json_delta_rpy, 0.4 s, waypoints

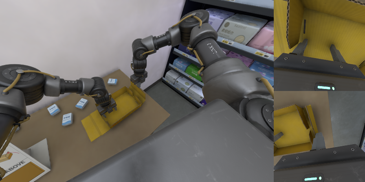R 514 -245 118, 1 0 -100, 23 -97 0, 0. L 460 11 15, 1 0 -100, 22 -98 0, 76. Base. Camera 112 -33 662, 54 -26 -80, -44 -90 0

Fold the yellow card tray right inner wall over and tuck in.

{"right": {"position": {"x": -0.4, "y": 8.4, "z": 0.3}, "rotation": {"roll": 0.2, "pitch": 0.3, "yaw": 0.0}}, "left": {"position": {"x": -0.6, "y": 0.4, "z": -13.1}, "rotation": {"roll": 0.0, "pitch": 0.3, "yaw": 0.1}}}
